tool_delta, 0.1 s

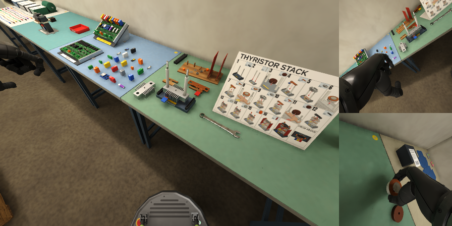R 786 506 231, 0 99 -17, 100 0 -1, 45, tips 15 17 124, 24 76 126, 6 77 126, -9 41 58, -21 40 52. L -400 243 302, 0 100 0, -57 0 -82, 30, tips 16 -16 107, 16 -78 108, 6 -44 74, -10 -40 66, -21 -39 59. Base. Head 0 48. Camera 562, 0 79 62, 100 0 0

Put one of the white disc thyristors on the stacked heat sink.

R500504493500500500485t501520497i499489498m500489497r499501499l500500500 L500500500500500500501t500500500i500500500m500500500r500500499l500500500 B500500500 E501500
